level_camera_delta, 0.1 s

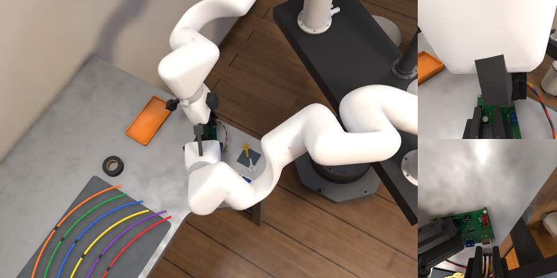R -107 1064 554, 25 97 -4, 17 0 99, 11. L -131 1090 500, -5 47 88, 100 0 6, 14. Camera 1123, -10 91 41, 99 10 0

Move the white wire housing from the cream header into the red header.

R492498504500542500489 L505523498498499496486
